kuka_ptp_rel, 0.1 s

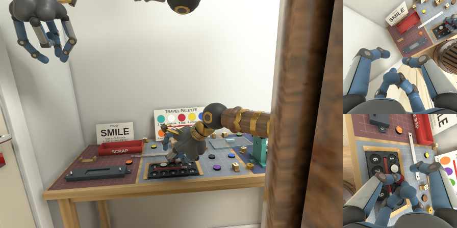R joints 11 -17 -37 103 -5 -45 83, 527 79 43, 60 35 -72, 50 -87 0, 12, tips 0 -12 178, 50 0 179, 0 20 176, 26 0 113. L joints -34 74 86 136 -58 -108 -4, 542 434 448, 39 0 -92, 0 -100 0, 30, tips 0 22 179, 50 0 179, 0 -27 179, 26 0 114. Torso joints 536. Camera -128 247 402, 94 -25 -25, -27 -96 -6

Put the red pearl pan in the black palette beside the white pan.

R: PTP_REL {A1 0.01, A2 0.03, A3 0.02, A4 -0.13, A5 0.03, A6 0.11, A7 -0.01}
R: GRIP(0.0)
L: GRIP(29.1)
